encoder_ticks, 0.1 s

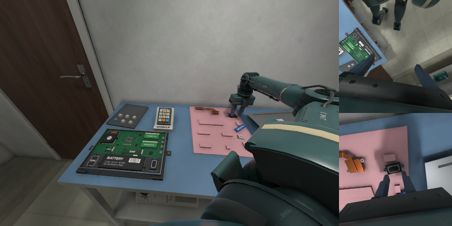R joints 104 94 -109 61 -87 85 5, 285 -719 37, 0 1 -100, -63 -78 -1, 34. L joints 158 36 -112 99 145 -104 59, 316 157 399, 0 0 -100, 0 100 0, 110. Torso joints 326. Base. Head -40 36. Camera 97 -56 450, 62 -52 -58, -64 -77 0
3226,3121,804,2738,1054,3011,2105,34,3841,2459,770,3174,3695,867,2716,110,326,0,0,2048,1594,2452

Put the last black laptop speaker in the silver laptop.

3225,3122,804,2741,1053,3007,2104,54,3840,2459,770,3173,3695,867,2716,110,326,0,0,2048,1594,2452
